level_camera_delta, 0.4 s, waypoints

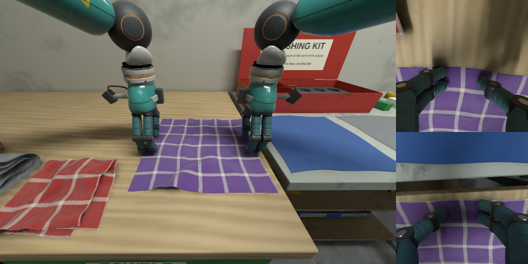R 133 218 299, 0 100 0, 0 0 -100, 45, tips 0 -32 146, 12 31 147, -12 30 147. L -119 218 301, -1 100 1, 0 -1 100, 45, tips 0 31 145, 12 -30 147, -12 -30 147. Base. Head 0 33. Camera 1056, 0 54 84, 100 0 0

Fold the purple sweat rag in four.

R500504500500500500501t500500499i500500500m500500500 L500504500t500501500i500500500m500500500 B500500500
